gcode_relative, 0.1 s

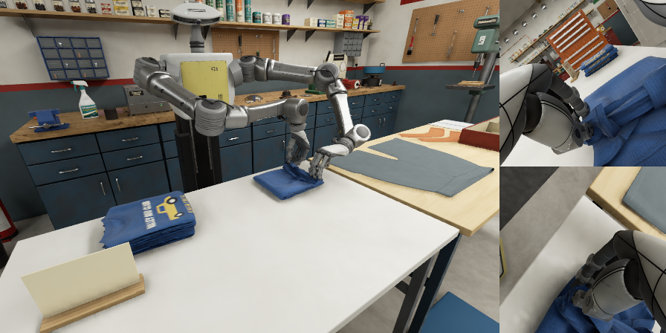R 476 212 51, 0 -49 -87, 0 87 -49, 0, tips 18 46 132, 24 61 135, 6 61 135, -11 56 131. L 629 210 51, -1 -50 -87, 0 87 -50, 0, tips 18 -47 132, 25 -62 136, 6 -60 136, -11 -54 132. Base. Camera 1194 -411 450, -79 46 -41, 51 86 -3

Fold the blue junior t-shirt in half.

T1 G91 G1 X-0.1 Y2.5 Z-2.1 A0.4 B0.1 C0.0 S0.0
T2 G91 G1 X0.0 Y2.4 Z-2.3 A0.6 B-0.1 C0.0 S0.0
